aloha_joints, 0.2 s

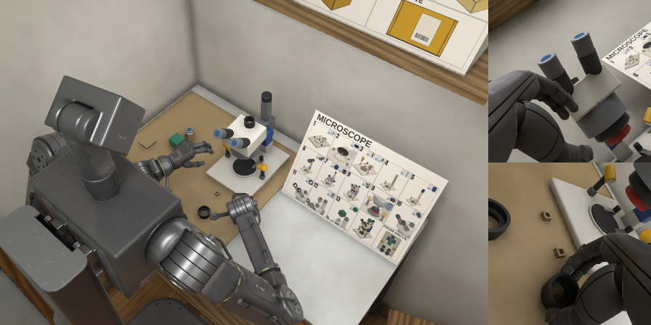R joints 21 30 -58 110 20 -60 23, 410 -23 25, 0 0 -100, 76 65 0, 38, tips 13 13 105, 20 64 105, 5 64 105, -8 34 55, -18 33 50. L joints -23 20 -12 124 0 -4 13, 441 131 156, 77 -28 -57, -53 20 -82, 38, tips 12 -14 105, 20 -65 105, 5 -65 105, -8 -34 55, -18 -32 50. Torso joints 775. Base. Camera -182 -554 1278, 47 40 -78, 64 -76 0
[-0.408, 0.345, -0.212, 2.158, -0.004, -0.062, 0.221, 0.48, 0.012, -0.014, 0.105, 0.020, -0.065, 0.105, 0.005, -0.065, 0.105, -0.008, -0.034, 0.055, -0.018, -0.032, 0.050, 0.365, 0.522, -1.016, 1.926, 0.347, -1.050, 0.400, 0.48, 0.013, 0.013, 0.105, 0.020, 0.064, 0.105, 0.005, 0.064, 0.105, -0.008, 0.034, 0.055, -0.018, 0.033, 0.050, 0.775, 0.000, 0.000, 0.000]

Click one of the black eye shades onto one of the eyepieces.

[-0.408, 0.345, -0.212, 2.158, -0.004, -0.062, 0.220, 0.48, 0.012, -0.014, 0.105, 0.020, -0.064, 0.105, 0.005, -0.064, 0.105, -0.008, -0.034, 0.055, -0.018, -0.033, 0.050, 0.365, 0.522, -1.016, 1.926, 0.346, -1.050, 0.400, 0.40, 0.013, 0.015, 0.105, 0.020, 0.059, 0.105, 0.005, 0.063, 0.105, -0.008, 0.034, 0.056, -0.018, 0.033, 0.049, 0.775, 0.000, 0.000, 0.000]
